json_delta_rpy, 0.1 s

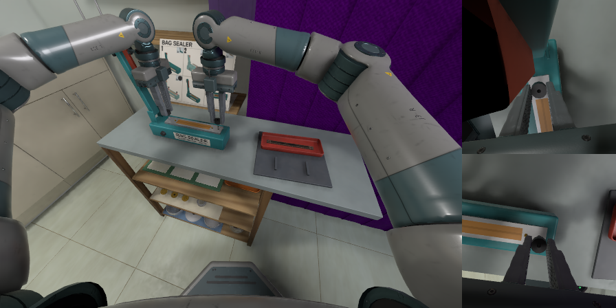R 615 57 118, 0 0 -100, -28 -96 0, 25. L 675 265 117, 1 0 -100, 96 -29 1, 26. Base. Camera 136 3 449, 68 1 -74, 1 -100 0

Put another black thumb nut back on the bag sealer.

{"right": {"grip": 0.00}, "left": {"position": {"x": -0.1, "y": 0.2, "z": -0.4}, "grip": 0.00}}
